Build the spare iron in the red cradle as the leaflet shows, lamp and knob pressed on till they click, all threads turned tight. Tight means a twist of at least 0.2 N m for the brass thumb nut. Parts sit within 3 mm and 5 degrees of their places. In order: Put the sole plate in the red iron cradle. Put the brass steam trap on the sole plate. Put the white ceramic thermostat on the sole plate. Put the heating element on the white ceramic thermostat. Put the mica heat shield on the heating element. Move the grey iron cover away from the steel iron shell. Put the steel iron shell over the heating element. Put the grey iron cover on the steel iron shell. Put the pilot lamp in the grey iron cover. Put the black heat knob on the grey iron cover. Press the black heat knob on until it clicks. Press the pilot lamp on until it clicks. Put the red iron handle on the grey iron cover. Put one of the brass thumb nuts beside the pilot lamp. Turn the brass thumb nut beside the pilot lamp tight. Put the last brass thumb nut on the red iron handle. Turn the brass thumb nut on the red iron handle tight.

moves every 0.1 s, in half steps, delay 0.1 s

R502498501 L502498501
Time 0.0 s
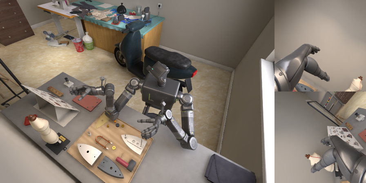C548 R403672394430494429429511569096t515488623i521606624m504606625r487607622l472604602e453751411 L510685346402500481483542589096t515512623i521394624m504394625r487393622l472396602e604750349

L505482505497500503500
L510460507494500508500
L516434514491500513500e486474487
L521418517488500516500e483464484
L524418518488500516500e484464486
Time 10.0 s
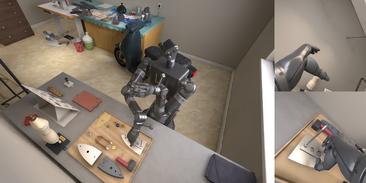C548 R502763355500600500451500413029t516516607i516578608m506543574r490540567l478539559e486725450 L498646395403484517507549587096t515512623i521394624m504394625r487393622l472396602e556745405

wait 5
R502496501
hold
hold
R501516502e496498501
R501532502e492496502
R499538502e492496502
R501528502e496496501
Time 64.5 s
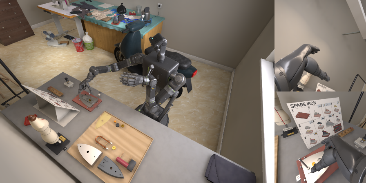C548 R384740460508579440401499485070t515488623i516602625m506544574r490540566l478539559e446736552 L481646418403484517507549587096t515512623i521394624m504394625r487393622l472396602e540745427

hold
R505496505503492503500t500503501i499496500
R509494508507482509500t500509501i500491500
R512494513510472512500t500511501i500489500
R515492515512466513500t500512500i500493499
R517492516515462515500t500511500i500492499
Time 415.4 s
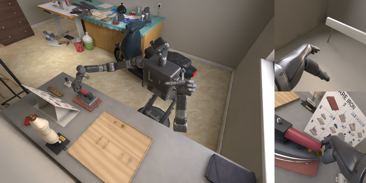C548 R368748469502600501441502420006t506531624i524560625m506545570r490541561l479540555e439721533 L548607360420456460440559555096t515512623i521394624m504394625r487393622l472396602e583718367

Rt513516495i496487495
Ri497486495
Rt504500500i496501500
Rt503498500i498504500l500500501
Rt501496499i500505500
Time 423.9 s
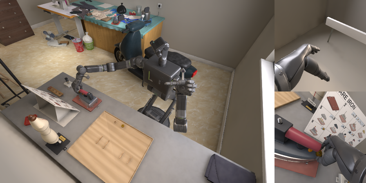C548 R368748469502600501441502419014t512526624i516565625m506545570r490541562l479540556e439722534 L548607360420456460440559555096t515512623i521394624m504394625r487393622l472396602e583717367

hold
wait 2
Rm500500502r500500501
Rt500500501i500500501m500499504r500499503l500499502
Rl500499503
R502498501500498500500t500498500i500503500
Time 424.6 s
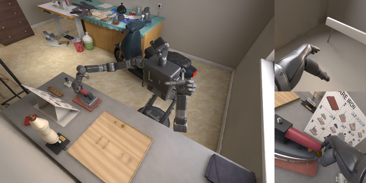C548 R368748469502600501441502420017t515524624i515569625m506544572r490541563l479540557e439722534 L548607360420456460440559555096t515512623i521394624m504394625r487393622l472396602e583717367

R502498501500490500500r500500501
R502496499500478500500
R504496499498468501500
R504498501498462501500
R504498501500460500500
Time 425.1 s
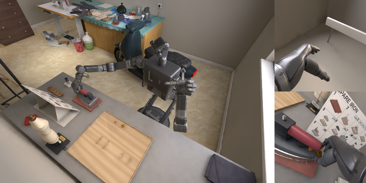C548 R368748469502600501451502413020t515522624i515572625m506544574r490540566l479539559e438721532 L548607360420456460440559555096t515512623i521394624m504394625r487393622l472396602e583717367

R502496501500460500500
R504496499500462500500
R502498501500464500500
R504498501500470500500
R504498501500478500500
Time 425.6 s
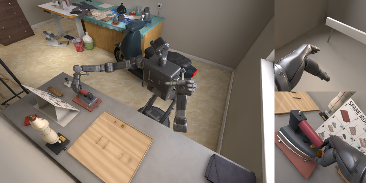C548 R368748470502600501482502402020t515522624i515572625m506544574r490540566l479539559e436716525 L548607360420456460440559555096t515512623i521394624m504394625r487393622l472396602e583717367

hold
R502496501500496500500
hold
R502496499
hold
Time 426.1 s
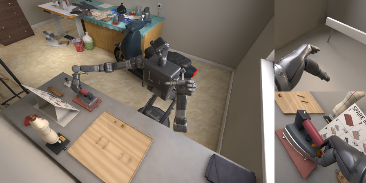C548 R368748470502600501492502400020t515522624i515572625m506544574r490540566l479539559e435714522 L548607360420456460440559555096t515512623i521394624m504394625r487393622l472396602e583717367

Rt500501500
Rt500504500i500497500
hold
Rt500504500i500496500
Rt500503500i500497500
Rt500503500i500496500
Rt500503500
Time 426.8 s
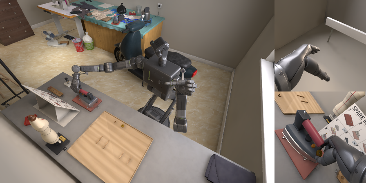C548 R368748470502600502492502400014t515527624i516568625m506544574r490540566l479539559e435714522 L548607360420456460440559555096t515512623i521394624m504394625r487393622l472396602e583717367

Rt500503500i500496500
Rt500498500i500496500
Ri500499500
Rt501515496i502487496
Rt504536485i506468484m500500497r500500498l500500498
Rt507550470i510454469r500500497l501500497
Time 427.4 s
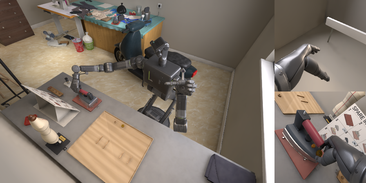C548 R368748470502600502492502400011t515528624i516564625m506544574r490540566l479539559e435714522 L548607359420456460440559555096t515512623i521394624m504394625r487393622l472396602e583717367

Rt507550469i510454468m500500497
Ri511454468m500500497r500500497l501501497
Rt507548470i511452467m500500497r500500497
Rt507546471m500500497l500500498
Rt507544472i512449466m500500497r499500497l500500498
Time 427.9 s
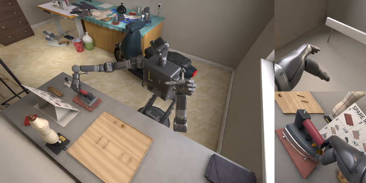C548 R368748470502600502492502400006t515534623i515566624m507544569r491540561l479540555e435714522 L548607360420456460440559555096t515512623i521394624m504394625r487393622l472396602e583717367

hold
R503496497500502500500m500500497r500501497l500501498
R503496497500508500500
R504496499500514500500
R504494499501520502500m500501498r499501499l500501499
R504496499501522502500
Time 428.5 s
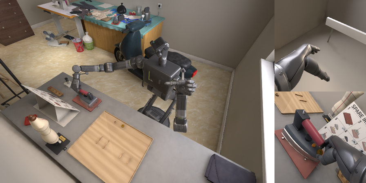C548 R368748470502600501487502401006t514534623i515566624m507544565r491541557l479541552e435715524 L548607360420456460440559555096t515512623i521394624m504394625r487393622l472396602e583718367

R504496499501522502500
R504494499500522500500r500501499l500501499
R504494499500524500500
R504494499500524500500
R504494499501524502500
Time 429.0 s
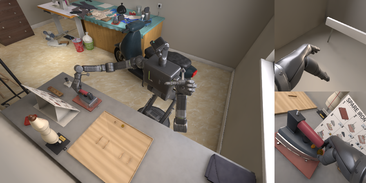C548 R369749470502600501470502405006t510535622i516566624m507545563r490542556l478542551e437719529 L548607360420456460440559555096t515512623i521394624m504394625r487393622l472396602e583718367

R502494499501524502500t514544472r500501500
R502494501501520502500
R502494501500516500500
hold
Rt518544472i511450467
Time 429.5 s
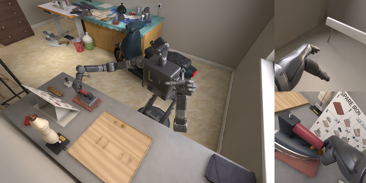C548 R369749470502600501454502411005t507535622i516565624m507545563r490543556l478542551e439721533 L548607359420456460440559555096t515512623i521394624m504394625r487393622l472396602e583718367

hold
hold
R502494501502502499500
R502494501502508499500
R504494501501514502500t519544471
R504494499501518502500
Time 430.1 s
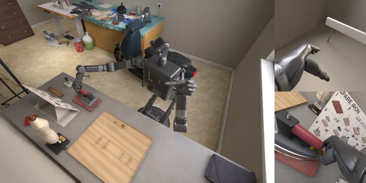C548 R369749470502600501450502413005t508535622i516565624m507545563r490543556l478542551e439721533 L548607360420456460440559555096t515512623i521394624m504394625r487393622l472396602e583717367

R504494499502520501500
R504494499502518499500t520545471i511451468
R504494499500514500500
hold
Rt521545470
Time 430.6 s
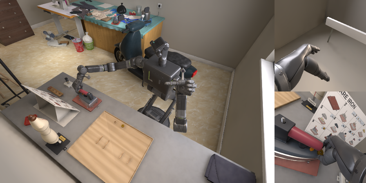C548 R369749470502600501440502420005t508535622i516565624m507545563r490543556l478542551e439722535 L548607360420456460440559555096t515512623i521394624m504394625r487393622l472396602e583717367

hold
hold
Rt516533484i506464483
R504496499t504508498i501491498
Rt499500500i500501500
Rt500499500i500502500
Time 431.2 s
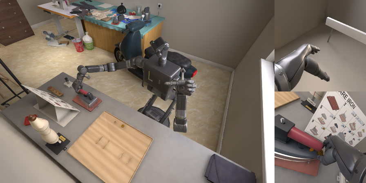C548 R369748470502600501440502420007t508533623i517565624m507545563r490543556l478542551e439723535 L548607360420456460440559555096t515512623i521394624m504394625r487393622l472396602e583718367

Ri500503500
Rt502499499i500502500
Rt503491500i499508500m500499503r500499502l500499501
Rt506487501i499509501m500499506r500498504l501498505
Rt506489502r500499503l500499503
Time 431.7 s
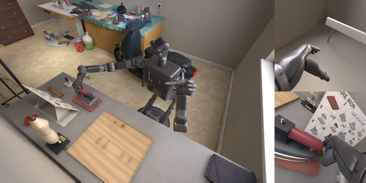C548 R369748470502600501439502421015t509527623i516572625m507544564r490542557l478542551e439723535 L548607360420456460440559555096t515512623i521394624m504394625r487393622l472396602e583718367

Rt504495501i499502500m500500506r500499506l501498505
Ri499499500m499500506l500500503
R502496501t501501500i499497500r500499505l500500503
Ri500497500r500499503l500500502
Rm500500501r500500502
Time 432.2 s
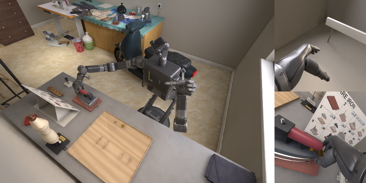C548 R369748470502600501439502421024t514520624i515575625m506543573r490540564l478540557e439723535 L548607360420456460440559555096t515512623i521394624m504394625r487393622l472396602e583718367

R502488501
R502462501r500500501l501500501
R502432499
R504404499l500499501
R508390498l500499501
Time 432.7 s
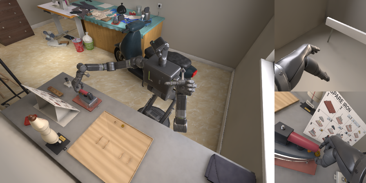C548 R369740470502600501439502421023t514520624i515574625m506543574r490540566l479540559e438720534 L548607360420456460440559555096t515512623i521394624m504394625r487393622l472396602e583717367

R518384491
R535400478500498500500
R560430456500494500500
R581464442500490500500
R591496433500488500500
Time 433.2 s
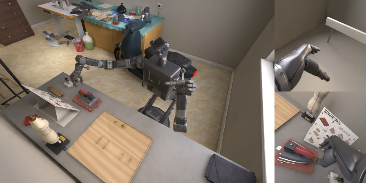C548 R377718464502600501441502419023t514520624i515574625m506543574r490540566l479539560e435712529 L548607360420456460440559555096t515512623i521394624m504394625r487393622l472396602e583717367

R593514432500488500500
R595524431500488500500
R593526434500490500500
R593526434500490500500
R593524432500490500500
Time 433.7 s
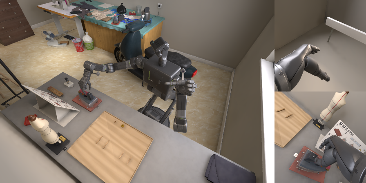C548 R400722447501600501449502414023t514520624i515574625m506543574r490540566l479539560e436719525 L548607359420456460440559555096t515512623i521394624m504394625r487393622l472396602e583718367

R593524432500488500500
R593526432500488500500
R593526434500490500500
R593524434498490501500
R593524432498490501500
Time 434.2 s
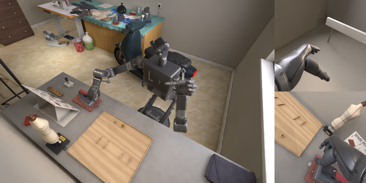C548 R422729431500600502456502410023t514520624i515574625m506543574r490540566l479539560e439725516 L548607359420456460440559555096t515512623i521394624m504394625r487393622l472396602e583717367

R593526432500488500500
R591526433500488500500
R592524434500488500500
R593524434498490501500
R593524434498490501500
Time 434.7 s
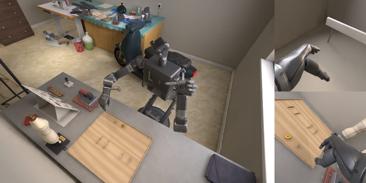C548 R445736414500600501465501406023t514520624i515574625m506543574r490540566l479539560e444731502 L548607359420456460440559555096t515512623i521394624m504394625r487393622l472396602e583717367

R593526432498490501500
R590528435500490500500
R590534437500490500500
R583546441500490500500
R569564451498492499500
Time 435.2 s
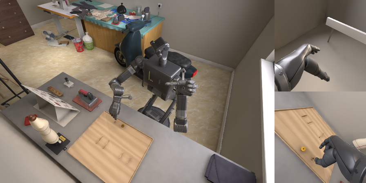C548 R468744398499600501474501404023t514520624i515574625m506543574r490540566l479539560e452735486 L549607359420456460440558555096t515512623i521394624m504394625r487393622l472396602e583717367

R550576465498494499500e530530489
R528572482
R511554495500498500500
R502530501
hold
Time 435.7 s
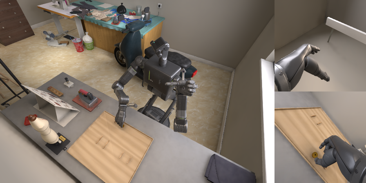C548 R477760391500600501477501403023t514520624i515574625m506543574r490540566l479539560e459741483 L548607359420456460440559555096t515512623i521394624m504394625r487393622l472396602e583717367

hold
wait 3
R497498505
hold
hold
hold
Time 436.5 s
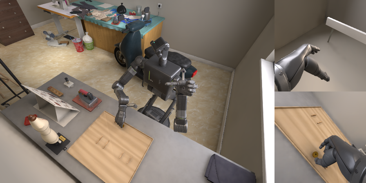C548 R477760391500600501477501403023t514520624i515574625m506543574r490540566l479539560e459742484 L549607359420456460440559555096t515512623i521394624m504394625r487393622l472396602e583717367

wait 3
R499516502498498501500
R499534502
R499542504
R501530502
R501516502
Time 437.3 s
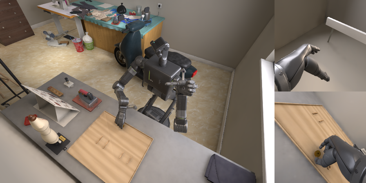C548 R476766391500600500478500402023t514520624i515574625m506543574r490540566l479539560e460744486 L548607359420456460440559555096t515512623i521394624m504394625r487393622l472396602e583717367

hold
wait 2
Rt501504500i500496500
hold
hold
Rt500503500i500496500
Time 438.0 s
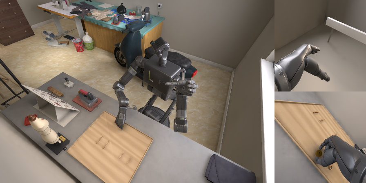C548 R477768391500600500478500402018t515524624i515570625m506543574r490540566l479539560e460745486 L549607359420456460440559555096t515512623i521394624m504394625r487393622l472396602e583717367

Rt500503500i500496500
Ri500496500
Rt500503500i500496500
Rt500503500i500496500
Rt500503500i500496500
Rt500504500i500496500
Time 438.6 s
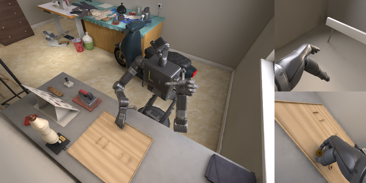C548 R477768391500600500478500402012t515527624i516565625m506543574r490540566l479539560e460745486 L549607359420456460440559555096t515512623i521394624m504394625r487393622l472396602e583717367

Rt500503499i500497499
Rt500509498i501491497m500500498r500500498l500501498
Rt501515496i502485495m500500497r500500497l501500497
Rt501516495i502484495
Rt501517495m500500497r500500497l501501497
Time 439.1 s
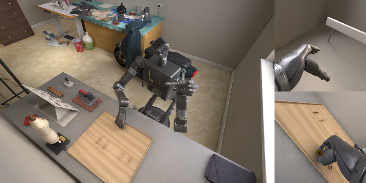C548 R477768391500600500478500402009t515529624i515563625m506544572r490540564l479539558e460745486 L549607359420456460440559555096t515512623i521394624m504394625r487393622l472396602e583717367

Ri503484495m500500497r500500497l501500497
Rm500500497
Rm500500497r500500497l500500498
hold
R499494502t502516495m500500497r500500497l500500498
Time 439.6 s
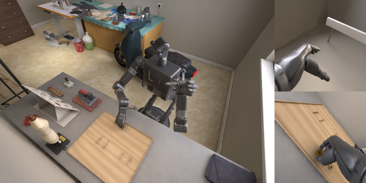C548 R477768391500600500478500402009t515529624i516563625m506544568r491540560l479540554e460745486 L549607359420456460440559555096t515512623i521394624m504394625r487393622l472396602e583717367

R499480502
R495462505m500500497r500501498l500501498
R479446521500502500500
R455440540500506500500
R430442555500512500500m500501498r499501499l500501499
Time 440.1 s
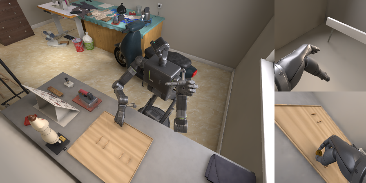C548 R474761393499600500477500403009t515530624i516563625m506544564r491540557l479541552e459743486 L549607359420456460440558555096t515512623i521394624m504394625r487393622l472396602e583717367

R419446565500514500500
R416452570500514500500
R414454570500512500500t503516495r500502499
R414456570500512500500
R411456569500514500500
